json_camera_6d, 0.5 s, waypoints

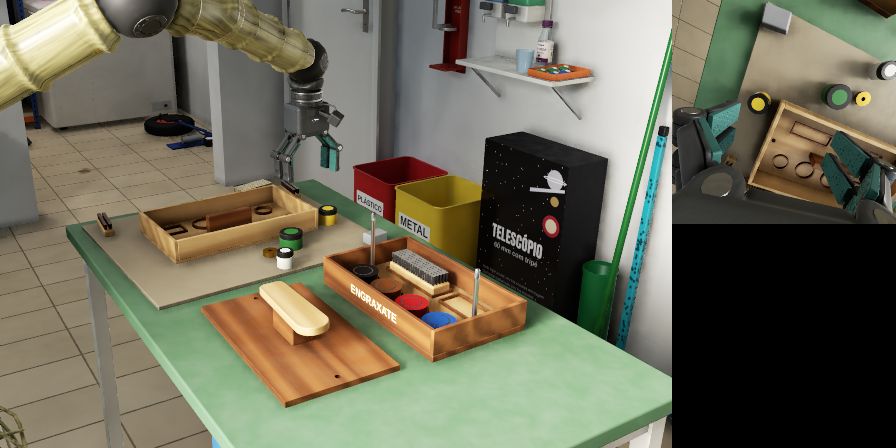R -59 -106 1614, 0 93 36, -77 23 -60, 107. Camera 633, 0 -93 -37
{"arm": {"position": [-0.059, -0.106, 1.614], "rotation": [0.639, 0.279, -0.716, -0.769, 0.229, -0.597], "gripper": 0.107}}

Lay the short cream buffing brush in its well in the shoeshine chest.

{"arm": {"position": [-0.182, -0.118, 1.775], "rotation": [0.687, 0.265, -0.677, -0.727, 0.247, -0.641], "gripper": 0.108}}
